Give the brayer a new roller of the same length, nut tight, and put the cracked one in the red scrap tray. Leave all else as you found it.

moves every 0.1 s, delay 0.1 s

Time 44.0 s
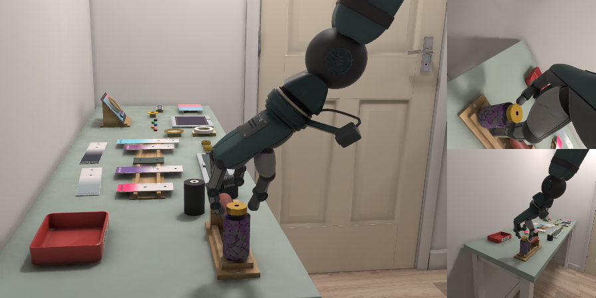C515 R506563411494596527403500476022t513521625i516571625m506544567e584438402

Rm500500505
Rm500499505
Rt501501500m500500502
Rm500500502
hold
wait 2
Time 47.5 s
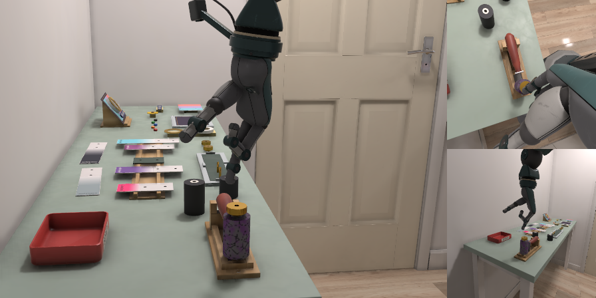C515 R498544405444575465558566548065t515492624i515600626m506544574e586437400

R498506509498531494500
R499511506499520496500
R500514502500510498500
R500509501500504499500
hold
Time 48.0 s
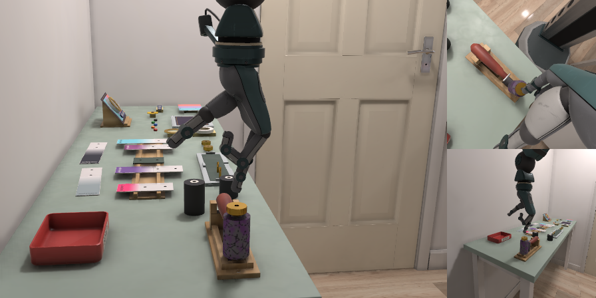C515 R497549410440580491579560512065t515492624i515600626m506544574e580441401

R500500500
hold
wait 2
Rm500500501
Rt500499500i502503499m499501512
Rt500498500i504505499m498513534
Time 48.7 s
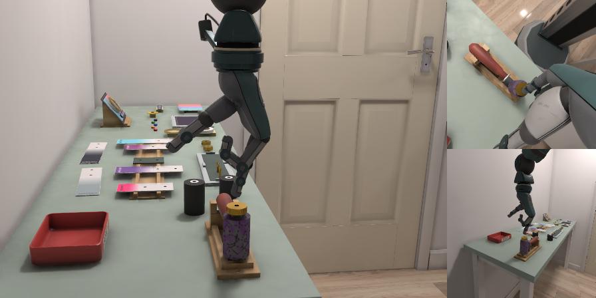C515 R497550410441580491579560511065t515492624i515600626m506544574e579442401

Rt500497499i505506498m498543547
Rt500497499m499557538
Rm500544518
Ri501504499m500524502
Rm500512500
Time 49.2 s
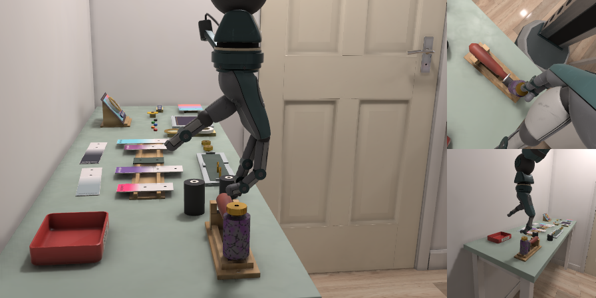C515 R497550410441580491579560511094t515489623i520602625m504594626e579442401

Rm500508500
hold
hold
R500503500t500506502i500498501m500499500
R500507500t500512503i500494502m500497500
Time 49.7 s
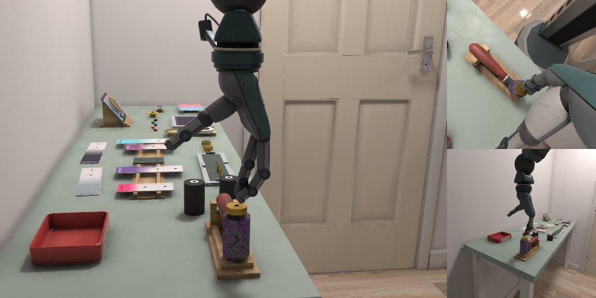C515 R497550410441580491579560511096t515488623i521605624m504606626e579442401

R500508500t500506502i500498501m500499500
R500506500t500509502i500495501m500497500
R501506500t500513502i500492502m500495500
R501508499500496500500t501516502i500491502m500495501
R501506494500475501500t500491498i500506498m500502500
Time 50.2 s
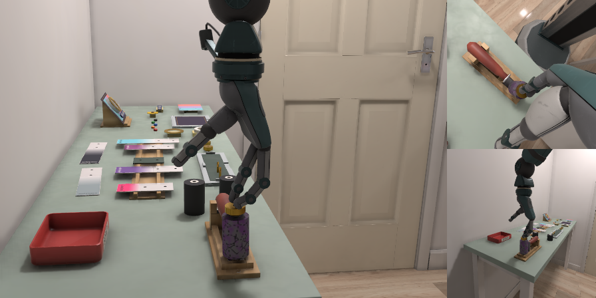C515 R497553410441580491579560512077t515504627i521594628m505598625e578443401

R503504489500453501500i500509498
R507504488500443500500i501514496m499509499
R510504489500441500500i501512496m499508499
R511505492500441501500i501511496m499507499
R513505495500440501500i501511496m499507499
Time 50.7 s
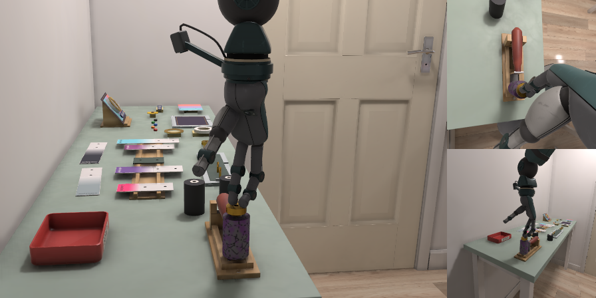C515 R502553403471580448539560570091t515492624i520598627m504600625e579442401

R514506498500440500500m499507499
R514506501500441500500i502512495m499508499
R513506504500440500500i503512495
R512506507500440499500i503513494m500508499
R510506510500441499500i503512494
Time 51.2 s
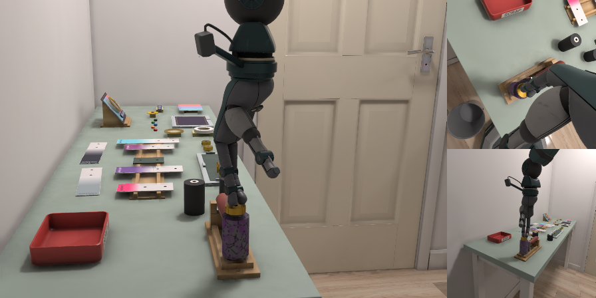C515 R511553404533580451454560566093t515492624i520600626m504600625e581441403

R509506512500440499500i503513494m499509499
R506507513500440498500i503512494
R503507514500440497500i503508496
R500507514500440497500
R497507513500440497500i503506498
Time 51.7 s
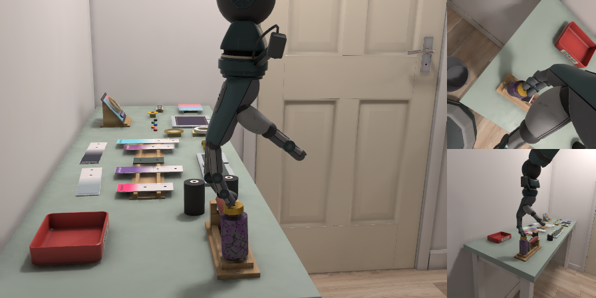C515 R515553413558581509420558488096t515492624i521605622m504602625e579442404

R494506511500440497500i504507499
R491506510500440497500i503504501m499508500
R489506508500440498500
R487507505500440498500i502502501
R487507502500440498500
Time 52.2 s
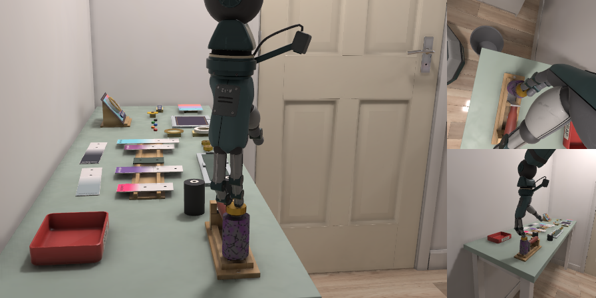C515 R509552421517580558475560424096t515492624i522603625m504602626e577444404

R487508500500441498500i502504499m499507499
R487508496500440499500i501505498
R488508494500440499500
R490507492500440499500
R492507491500445500500
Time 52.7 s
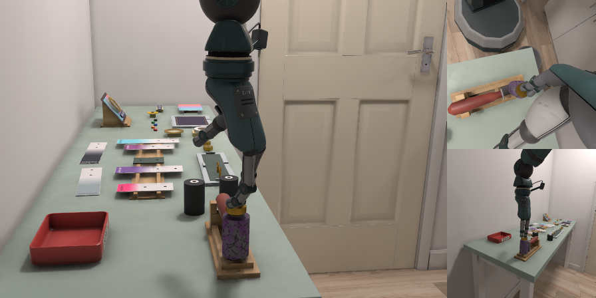C515 R499552418457580541558560445094t515492624i521601626m504601625e576445402

R496507494500465501500
R498507498500487501500
R499507500500497501500m500509499
R499506501
Ri502507497
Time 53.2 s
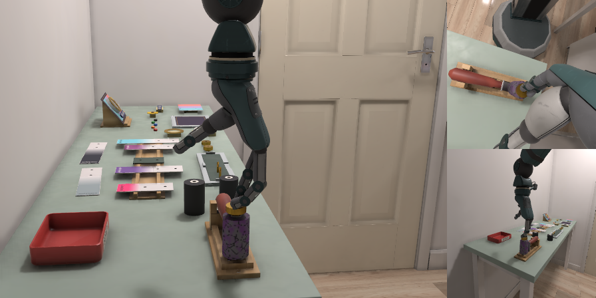C515 R497553414444580520576559473094t515492624i521601626m503601625e577444401

R499501501i502507497m501509499
R500497502500504501500i502507497
R503496506500524501500i501504498
R506498510500546501500i499500500
R509500511500557501500i499498500m500500499
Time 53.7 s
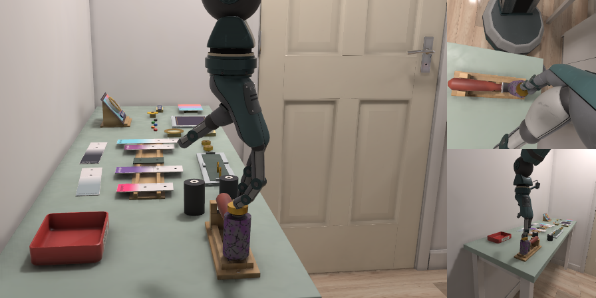C515 R499551417450580534566560455096t515492624i523603625m504609625e577444401

R511500509500559500500i499499500m500494501
R513500506500559500500m500493501
R514500503500559500500
R514500499500558500500
R513500496500559500500
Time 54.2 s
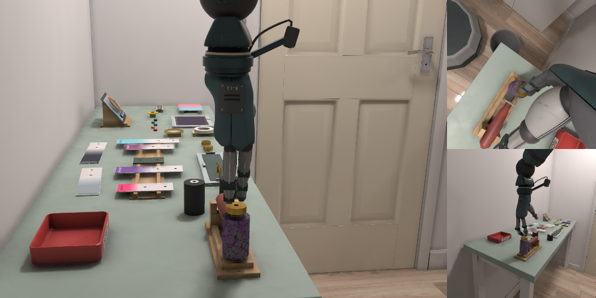C515 R508551421508580560489560421093t515492624i521598627m504603625e577444403

R512500493500559500500
R511500491500559500500
R509500489500559500500
R506500487500558500500
R503500486500558500500
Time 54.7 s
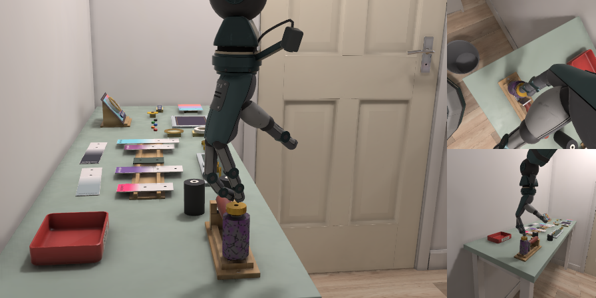C515 R515551415557580519424560475093t515492624i521598627m504603625e578443404

R500500485500559500500
R496500486500559500500
R493501487500559500500
R491500489500559500500
R489500492500559500500
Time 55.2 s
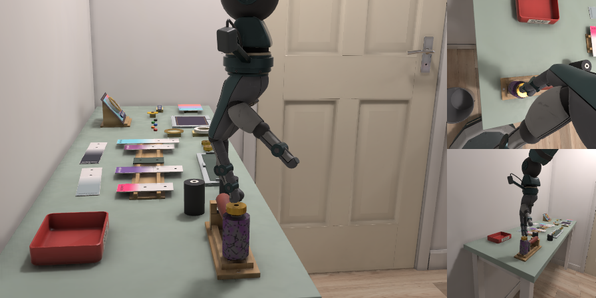C515 R513551405542580457444560557093t515492624i521597627m504603625e581441403

R487500495500559500500
R486500497500559500500
R486500500500558500500
R486500503500559501500
R487500507500559500500
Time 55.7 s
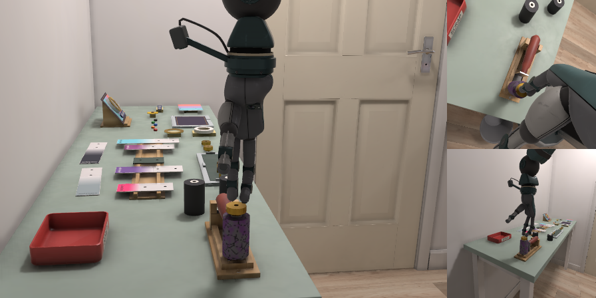C515 R503551403480580443527560575093t515492624i521597627m504603625e581440402

R489500509500559500500
R492501511500559500500
R494503512500555500500
R496507508500534500500
R499509502500508500500
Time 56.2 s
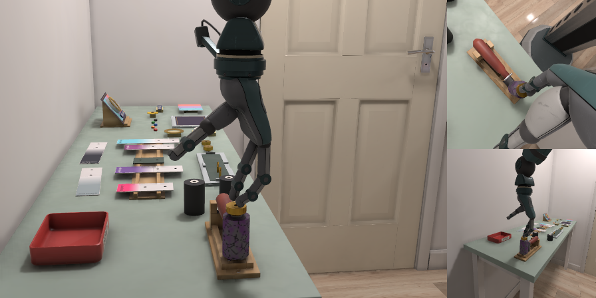C515 R497552410441580489579560515093t515492624i521597627m504602625e579442401

R502506495500477500500
R504506489500453500500i500506498
R506505488500443501500i500507498m499504500
R509505489500440501500i500508497
R512505491500439501500i500509497m499505500
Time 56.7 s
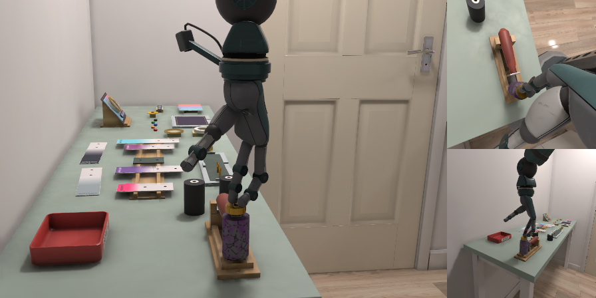C515 R500553405460580456554560559092t515492624i521598627m504600625e579442401

R513506494500440501500i500509496
R514506497500440500500i500510496
R515506500500440500500i501511496m500505500
R514506503500439500500i501510496m500506500
R514506506500439499500i502510495
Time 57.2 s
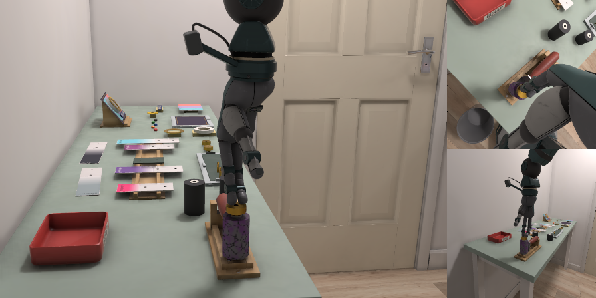C515 R509553403521580444470560574093t515492624i520600626m504600626e581441403

R511506509500440499500
R509507512500440498500i502510495m500506499
R506506513500440498500
R504506514500440498500m499508499
R500506514500440497500i502508498
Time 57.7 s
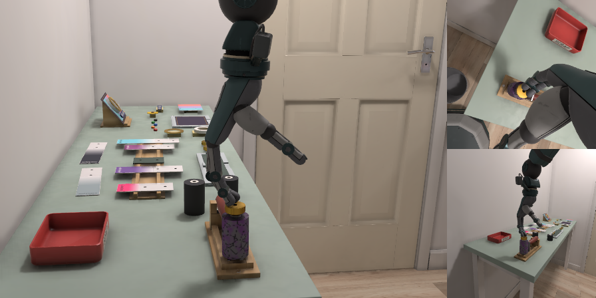C515 R515553411558581495419558507095t515492624i521604623m505601625e580442404

R497506514500440497500m499507499
R494507513500439498500i502506499
R492507511500439497500i501505500m499506499
R490507508500440497500i501503500
R488508506500440497500i501502500
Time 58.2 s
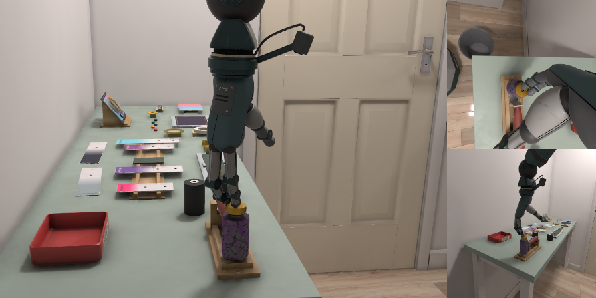C515 R510552419529580552458560431096t515492624i521604624m504604625e577444404

R488508503500439498500i501502500m499503500
R487508501500439498500i501501500
R487508498500440499500
R488508495500440499500m500503500
R490508493500439500500i502501500m501503500
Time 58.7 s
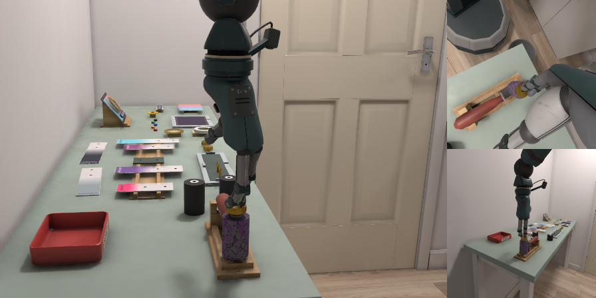C515 R501552419467580551543560433096t515492624i521603625m503603625e576445402

R491508492500443500500i502501500m501503500
R495507495500465501500
R497507499500486501500i502500500m501503500
Rm502502500
R498507502i503500500
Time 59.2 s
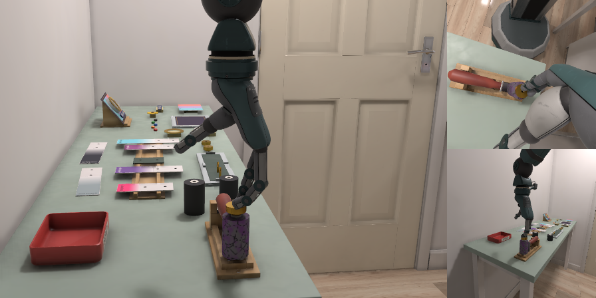C515 R498552414445581520576559473095t515492624i520602625m503602625e577444401

R498506502i503501499
R498501503m502503501
R498497503500503503500i502503498
R502496507500524502500i499503499
R506497510500546501500i498503499
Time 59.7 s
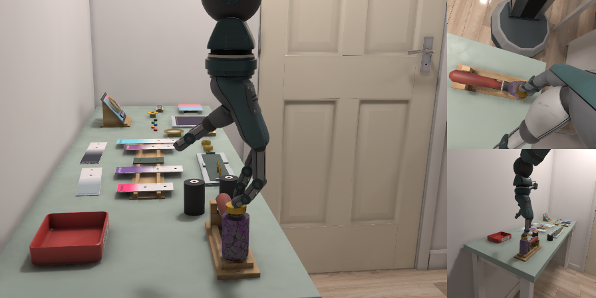C515 R498552415446580524573560468095t515492624i523599626m505605626e577444401

R509499510500556501500m499498500
R511500509500558501500m499497500
R513500506500559500500
R514500503500559500500
R514500499500559500500
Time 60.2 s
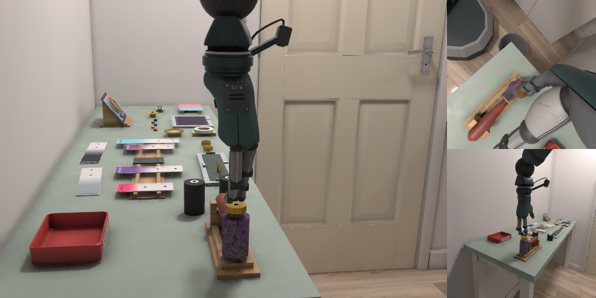C515 R505551421495580560507560420094t515492624i521600626m504602626e577444403

R514500496500559500500
R513500493500559500500
R511500491500559500500
R508500489500559500500
R506500487500559500500
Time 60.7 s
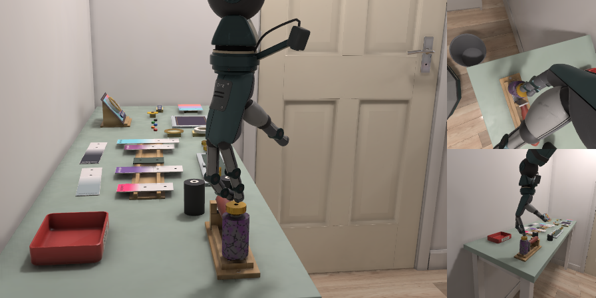C515 R514551417551580531431560459094t515492624i521600626m504602626e578443404

R503501486500559500500
R500500485500559500500
R496500486500558500500
R494500487500559500500
R491500489500559500500
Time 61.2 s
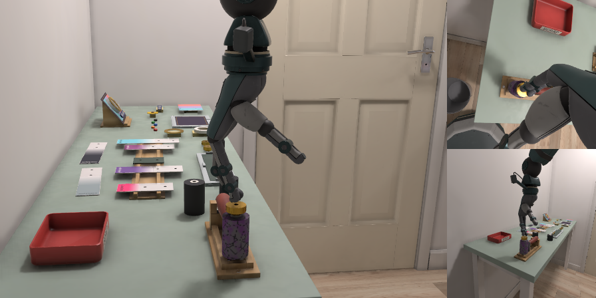C515 R514551406551580467433560543094t515492624i521600626m504602626e581441404

R489500491500559500500
R487500495500559500500
R486500498500559500500
R485500500500559500500
R486500503500558500500
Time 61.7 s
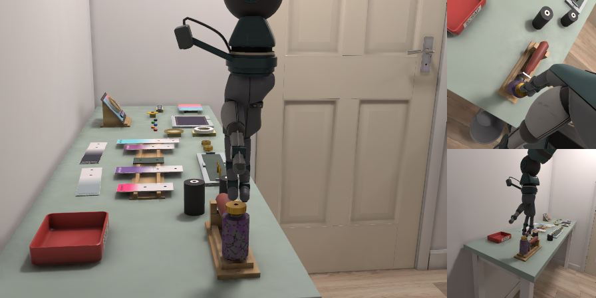C515 R505551402493580440510560579094t515492624i521600626m504602626e581440402

R487500506500559500500
R489501509500559500500
R492501512500559500500
R494503512500555500500
R497507508500534500500
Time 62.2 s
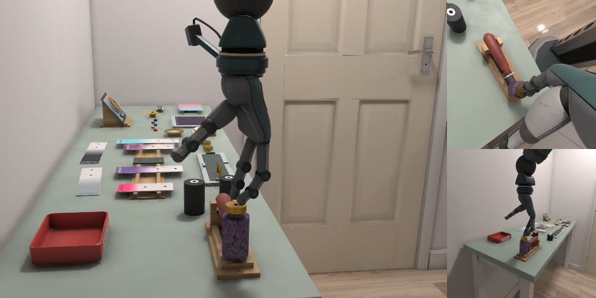C515 R497551409443580480575560527094t515492624i521600626m504602626e580442401

R499509502500508500500
R502507495500477500500
R503507489500453501500i500504499
R505506488500442501500i500505498m500503499
R509507489500440501500m500504499
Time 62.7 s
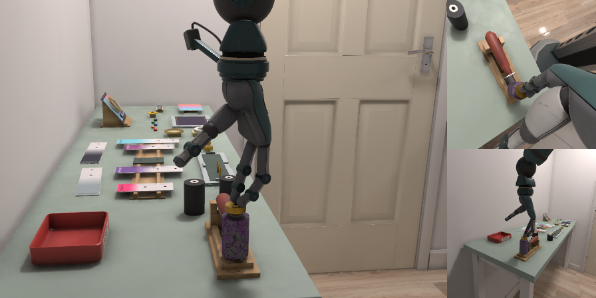C515 R499552407451580466566560546092t515492624i521599626m504600626e579442401

R511507491500440501500i500505498
R513506493500440501500i501506498
R514506496500439501500i501507497m500504500
R514507499500440500500i501507497
R514507503500440500500i501508496m500505500
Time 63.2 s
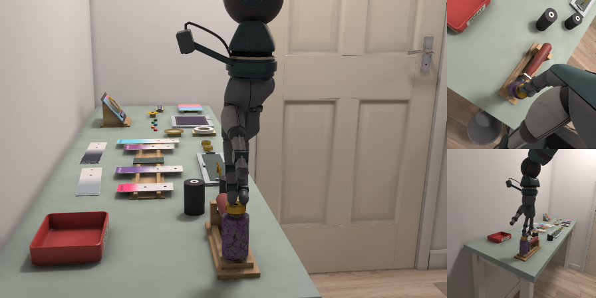C515 R507552403509580441488560579093t515492624i521599626m504600625e581441402

R513507506500439499500i501508496
R512506508500439499500i502510495
R509506510500440498500i502511495m500506500
R507507512500440498500i502511494m500506500
R504507514500439498500i502510496
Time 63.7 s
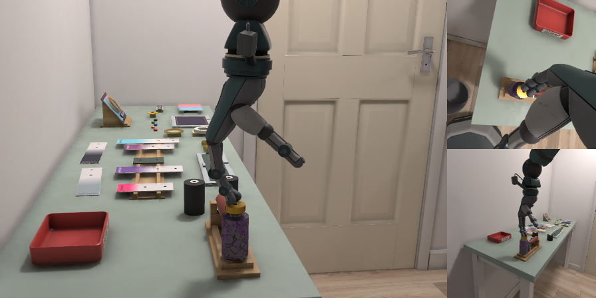C515 R515552409556581482423559524095t515492624i520602624m504601625e580442404

R500507514500439497500
R497506513500439497500i503510497m499507499
R494507512500440497500i503509498
R492507511500440497500i502508499m499507499
R489507508500439497500i501507499
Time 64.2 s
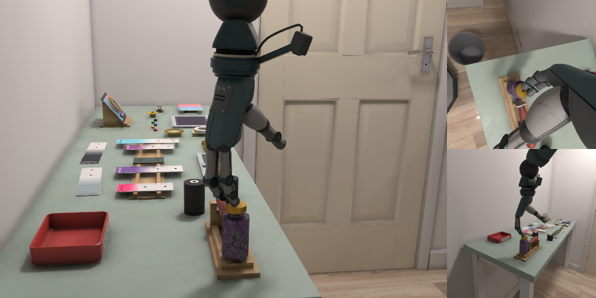C515 R512552418540581544444559442096t515492624i522604623m504602625e578444404

R488508506500440498500i501503500
R487508503500439498500
R487509500500440498500i501502500m500504500
R487509497500440499500m500503500
R488509495500440499500
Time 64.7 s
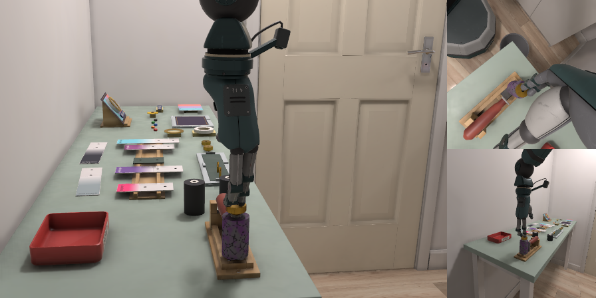C515 R503552420479580556528560425096t515492624i521603625m504603625e576445402

R490508493500440500500i501503499
R492508492500444500500i501503499
R495508495500464501500
R497508499500486501500i502502499
hold
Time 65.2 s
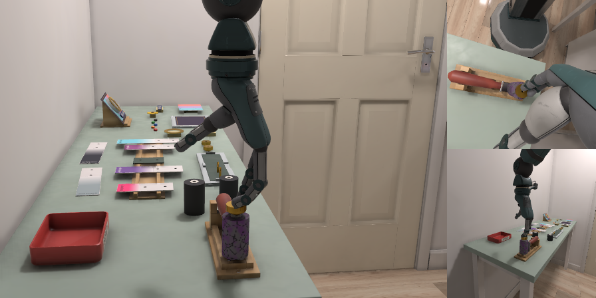C515 R498552414445581521576559472095t515492624i521602625m503602625e577444401

hold
Rm501504500
R498504502i502502500
R498499502m502504499
R500497505500512503500
R504497509500536502500i500499501m502502500
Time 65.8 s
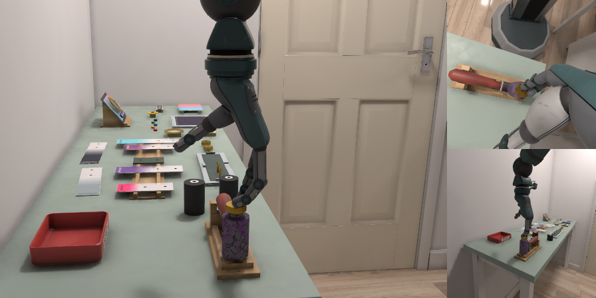C515 R497552415445581520576559473096t515492624i522604625m504604625e577444401

R508498510500552501500i499498501m500498501
R510500509500557501500m499496501
R512500507500558500500i499499500
R514499505500559500500
R514500501500559500500
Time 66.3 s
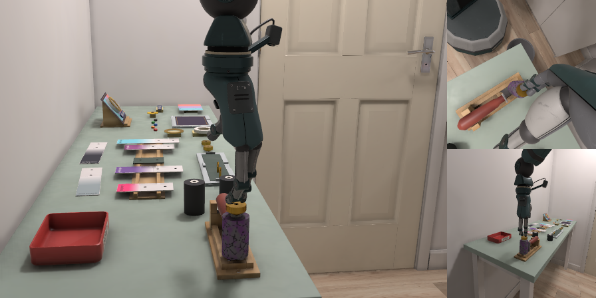C515 R503551421482580557525560424096t515492624i522602625m504602625e577444402

R514500498500559500500
R513500495500559500500
R512500492500559500500
R510500489500559500500
R508501487500559500500
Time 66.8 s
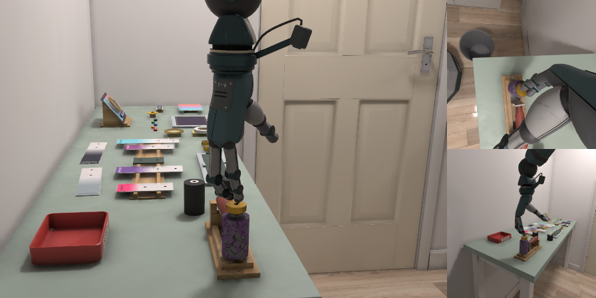C515 R513551418543580542442560445095t515492624i521602625m504602626e578443404

R504500487500558500500
R501500486500559500500
R498500486500559500500
R495500486500559500500
R492500488500559500500
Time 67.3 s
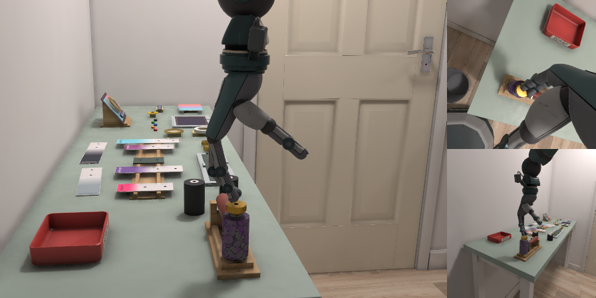C515 R515551408557580479425560527095t515492624i521602625m504602626e580441404

R490500490500559500500
R488500493500558500500
R486500496500559500500
R486500499500559500500
R486500501500559500500
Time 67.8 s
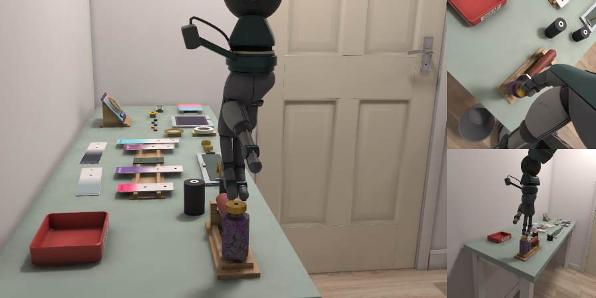C515 R507551402506580440492560579095t515492624i521602625m504602626e582440402

R486500505500559500500
R488501508500559500500
R491501510500559500500
R493501512500558500500
R495504510500545500500
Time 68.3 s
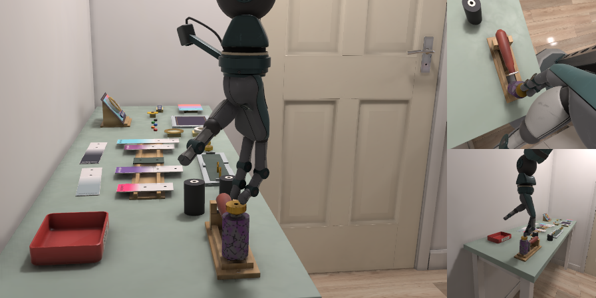C515 R498551407449580468568560542095t515492624i521602625m504602626e580441401

R498509505500522500500
R500508499500493500500
R503507492500463501500
R504507488500446501500
R507507488500441501500m500502499
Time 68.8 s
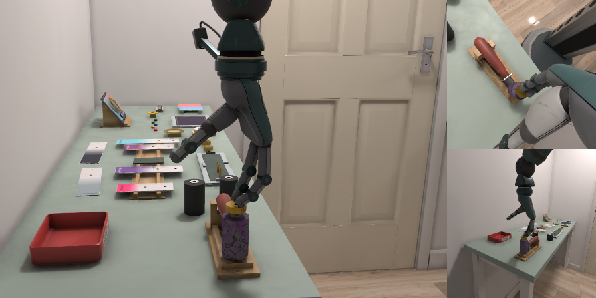C515 R498552408445580477574560531093t515492624i521599626m504600626e579442401

R510507490500439501500i499504499m500503499
R512507492500439501500
R514507494500440501500i499505499
R515507497500440500500i500505499m500503500
R514507501500439500500i500506498
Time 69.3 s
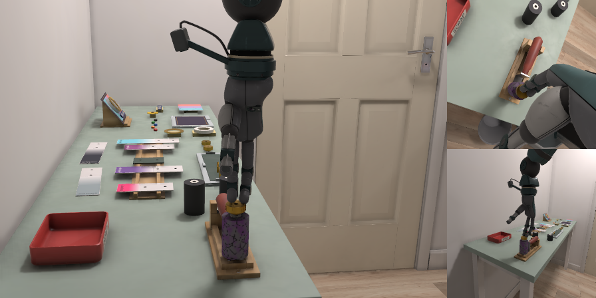C515 R505552403495580440506560580093t515492624i521599626m504601625e581441402

R514507504500440499500
R513507507500440499500i501506498
R511506510500439498500i502508497
R508506512500439498500i502508498m500505500
R505506513500439498500i502509497m500505500
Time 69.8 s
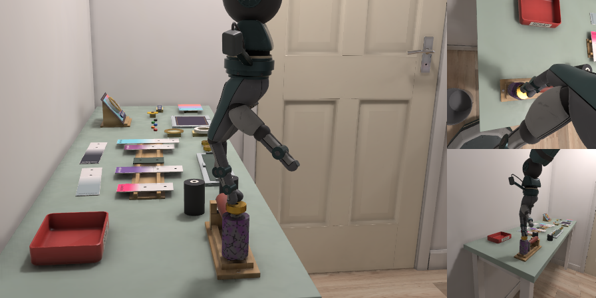C515 R514552407550581470430559540093t515492624i520600626m504600625e580441404

R502506514500440497500i502508497
R500506514500440497500
R497507513500439497500i502507498
R494507512500440497500
R491507510500440497500
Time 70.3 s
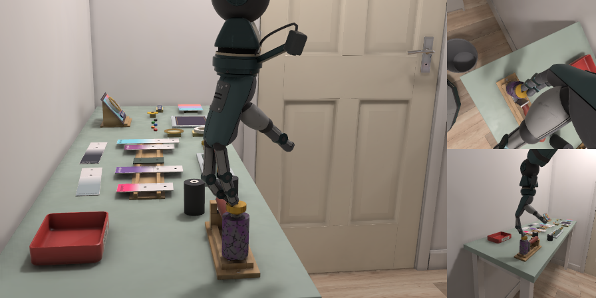C515 R513552417548581534432559456096t515492624i521603625m504602625e578443404

R489508507500439497500
R488508504500439497500i502504499
R488508502500439498500
R488508499500440499500m500502500
R488508497500440499500i502503499m500501500
